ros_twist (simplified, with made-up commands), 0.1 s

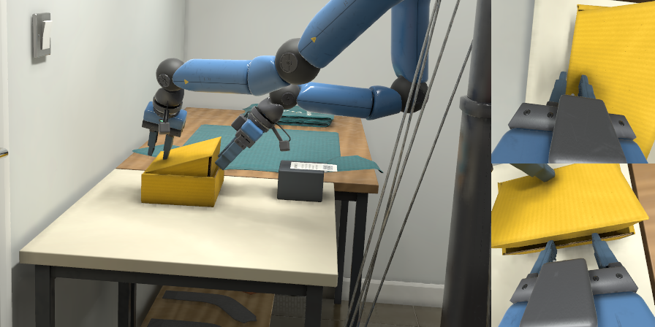R 486 -133 82, 64 2 -77, 3 -100 0, 71. L 641 -98 101, 20 -40 -89, -98 -2 -21, 27. Base. Camera 261 1841 510, 8 -97 -21, -99 -9 4

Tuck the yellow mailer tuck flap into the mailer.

right_twist: {linear: {x: -0.042, y: 0.002, z: -0.024}, angular: {x: 0.00, y: 0.00, z: 0.00}}
right_gripper: {position: 0.071}
left_twist: {linear: {x: -0.008, y: -0.009, z: -0.012}, angular: {x: 0.00, y: 0.00, z: 0.00}}
left_gripper: {position: 0.028}
cmd_vel: {linear: {x: 0.000, y: 0.000}, angular: {z: 0.00}}
